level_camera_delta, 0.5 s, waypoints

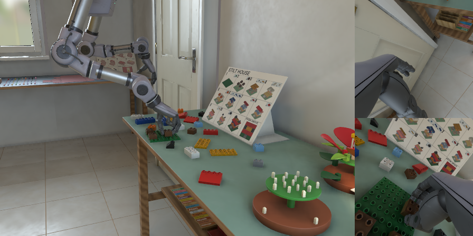R -40 397 1251, 1 100 1, 96 -1 28, 25, tips 14 26 124, 22 66 125, 5 66 124, -12 43 55, -28 40 51. L -209 277 1929, -50 85 20, -87 -48 -14, 96, tips 15 12 123, 26 -105 124, 5 -106 125, -16 -106 122, -39 -101 104. Base. Camera 428, 0 26 97, 100 0 0

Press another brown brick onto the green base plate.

R499503501498500500485t506539483i498481494m500482492r500500500l500500500 L500500500500500500500l500499499
